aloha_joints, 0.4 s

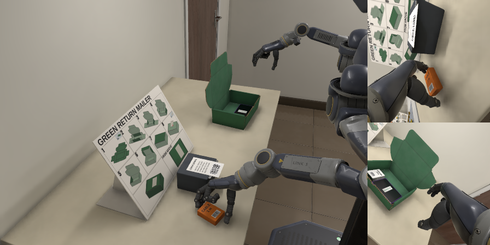R joints 95 85 -76 103 99 -57 -14, 463 -380 200, 20 7 -98, 92 34 21, 80, tips 15 -1 124, 24 94 125, 6 94 125, -10 40 66, -22 39 60. L joints 105 82 -120 118 13 -43 28, 380 468 20, 11 58 -81, -98 20 0, 88, tips 15 4 124, 24 -98 126, 7 -98 125, -10 -40 66, -22 -39 59. Torso joints 565. Base. Camera 142 1087 742, 41 -75 -51, -89 -46 -2
[1.827, 1.426, -2.096, 2.051, 0.234, -0.753, 0.497, 0.91, 0.015, 0.004, 0.124, 0.024, -0.098, 0.126, 0.007, -0.098, 0.125, -0.010, -0.040, 0.066, -0.022, -0.039, 0.059, 1.650, 1.480, -1.329, 1.800, 1.731, -0.990, -0.252, 0.84, 0.015, -0.001, 0.124, 0.024, 0.094, 0.125, 0.006, 0.094, 0.125, -0.010, 0.040, 0.066, -0.022, 0.039, 0.060, 0.565, 0.000, 0.000, 0.000]

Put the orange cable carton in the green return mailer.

[1.820, 1.423, -2.106, 2.040, 0.219, -0.746, 0.510, 0.90, 0.015, 0.002, 0.124, 0.024, -0.096, 0.125, 0.007, -0.097, 0.125, -0.010, -0.041, 0.066, -0.021, -0.039, 0.059, 1.648, 1.482, -1.328, 1.799, 1.731, -0.990, -0.251, 0.84, 0.015, -0.001, 0.124, 0.024, 0.095, 0.125, 0.006, 0.094, 0.125, -0.010, 0.040, 0.066, -0.021, 0.039, 0.060, 0.564, 0.000, 0.000, 0.000]
